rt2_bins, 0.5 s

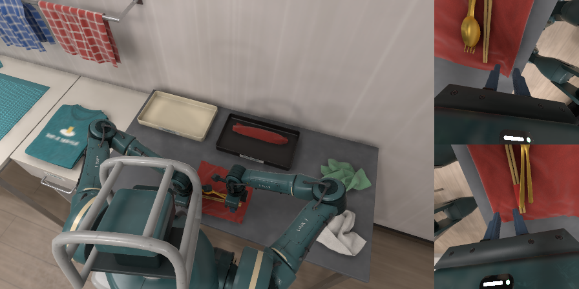R 348 -86 57, -12 -1 -99, 99 2 -12, 27. L 311 91 46, 0 0 -100, -100 -6 0, 28. Base. Camera -62 -192 1122, 52 21 -83, 33 -94 -3

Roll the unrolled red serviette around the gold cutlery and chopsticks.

0 106 122 117 130 106 133 193 127 122 125 128 128 128 191 128 128 128
